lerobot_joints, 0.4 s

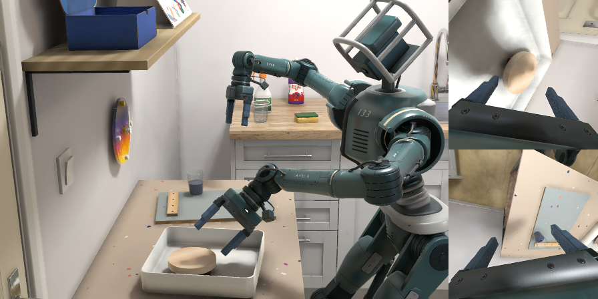R joints 129 73 -109 106 -70 90 -162, 425 -335 215, 17 20 -97, -29 94 15, 110. L joints 88 57 -98 107 36 -64 -11, 596 302 84, 75 18 -63, 62 14 77, 98. Torso joints 357. Base. Camera 778 1783 766, -14 -95 -29, -99 15 -2
{"right_j1.pos": 128.8, "right_j2.pos": 72.9, "right_j3.pos": -108.7, "right_j4.pos": 106.2, "right_j5.pos": -69.8, "right_j6.pos": 90.1, "right_j7.pos": -162.3, "right_grip.pos": 100, "left_j1.pos": 88.1, "left_j2.pos": 57.3, "left_j3.pos": -97.9, "left_j4.pos": 107.0, "left_j5.pos": 35.8, "left_j6.pos": -63.8, "left_j7.pos": -10.6, "left_grip.pos": 89, "t1.pos": 356.6, "forward.pos": 0.0, "left.pos": 0.0, "turn_left.pos": 0.0}

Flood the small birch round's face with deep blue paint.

{"right_j1.pos": 128.8, "right_j2.pos": 72.9, "right_j3.pos": -108.8, "right_j4.pos": 106.2, "right_j5.pos": -69.8, "right_j6.pos": 90.0, "right_j7.pos": -162.3, "right_grip.pos": 100, "left_j1.pos": 92.9, "left_j2.pos": 54.7, "left_j3.pos": -94.9, "left_j4.pos": 109.5, "left_j5.pos": 44.1, "left_j6.pos": -69.2, "left_j7.pos": -8.6, "left_grip.pos": 73, "t1.pos": 356.9, "forward.pos": 0.1, "left.pos": 0.1, "turn_left.pos": 0.0}
